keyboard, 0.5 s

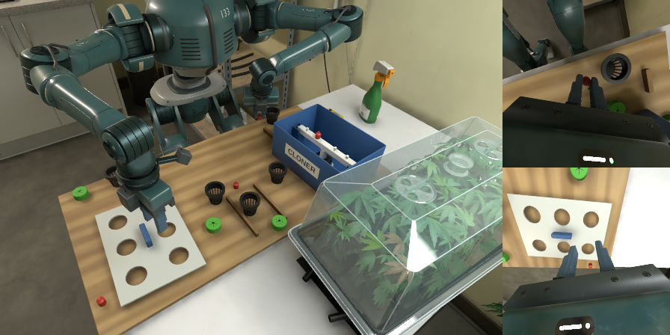R -192 518 392, 0 100 0, 75 0 -66, 34. L 34 610 920, -1 94 35, 100 -1 6, 15. Base. Camera 681, 1 68 73, 100 -1 0

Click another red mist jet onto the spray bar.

L> d53 r74 s51 q5 x15
